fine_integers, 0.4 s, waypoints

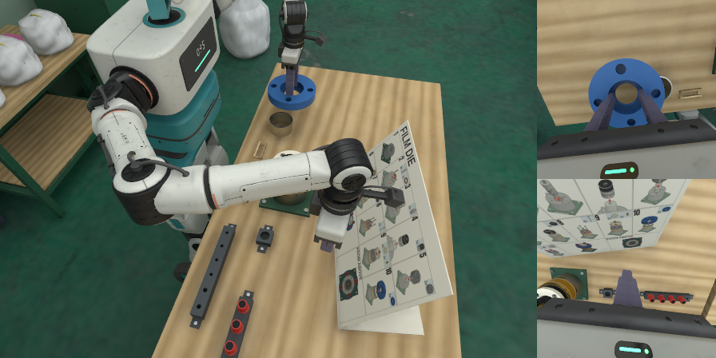R 547 -359 187, 0 0 -100, -7 -100 0, 0. L 337 231 108, 0 1 -100, 2 -100 -1, 56. Base. Camera 529 -694 824, -18 59 -79, 96 27 -3
54668,-35886,18663,-31394,1057,11,0,33735,23144,10832,-31356,-251,76,5605,0,0,0

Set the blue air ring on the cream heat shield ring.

54656,-35897,18633,-31412,1084,259,48,34039,20031,12762,-31398,-239,38,7539,-2,-4,1
